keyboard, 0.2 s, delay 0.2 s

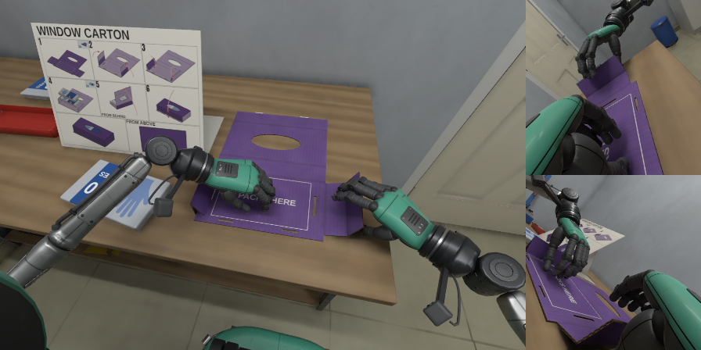R 161 433 246, -50 69 52, -49 -72 49, 65, tips 15 7 124, 21 87 126, 4 87 125, -12 88 122, -28 90 109. L -29 453 273, 27 96 0, -96 27 3, 25, tips 15 -27 124, 20 -67 125, 4 -67 126, -12 -67 122, -28 -69 109. Base. Head 12 45. Camera 476, -2 78 62, 100 2 0

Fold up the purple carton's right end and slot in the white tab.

R> a15 r14 w5 q6 L> z15
